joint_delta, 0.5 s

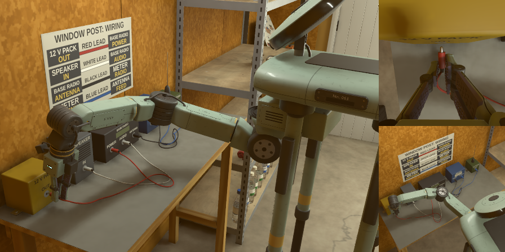R joints -19 104 -87 68 -91 96 80, 640 512 902, 22 3 -97, 13 -99 0, 11. Torso joints 575. Base. Camera -191 1105 1531, 50 -77 -39, -83 -55 3

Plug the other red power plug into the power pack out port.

R461485513371549540428490
